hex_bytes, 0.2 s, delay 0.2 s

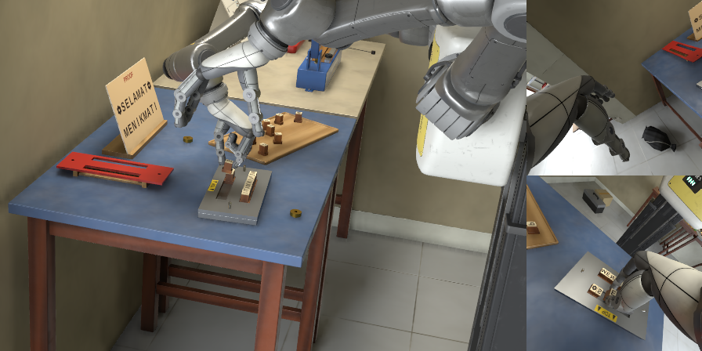R -9 741 1779, -14 99 2, 98 14 -13, 4, tips 16 36 134, 17 64 135, 7 49 67, -11 46 60. L -23 482 1315, 0 100 0, 98 0 -21, 104, tips 9 10 133, 25 -112 135, 6 -113 135, -11 -113 131. Base. Camera 815, 3 40 92, 100 -9 0

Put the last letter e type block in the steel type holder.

8067FB80B800800800FFF80180C7F7800800800800800800800800800800800800800800800000800800800800800800800800800800800800800800800
